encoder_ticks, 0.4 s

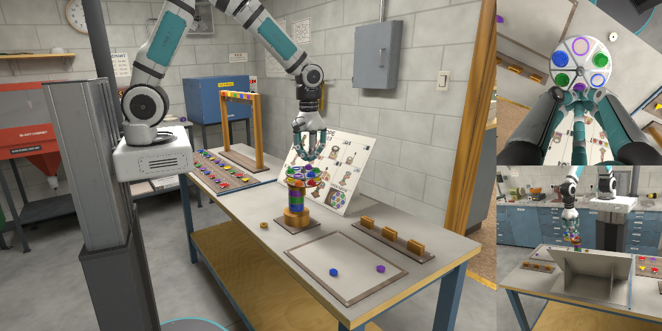R joints 6 23 113 0 44 -83, 541 -47 241, 0 0 -100, 22 98 0, 5, tips 0 -11 146, 10 -3 146, 6 9 145, -6 8 146, -10 -4 146. Torso joints 806. Base. Camera 121 -896 535, 23 92 -32, 96 -26 -6
2113,2307,3339,2048,2545,1105,5,0,-11,146,10,-3,146,6,9,145,-6,8,146,-10,-4,146,806,0,0,2048

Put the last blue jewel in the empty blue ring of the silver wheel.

2210,2287,3340,2047,2565,1037,35,0,-26,147,24,-7,146,15,21,147,-14,20,146,-24,-8,146,806,0,0,2048
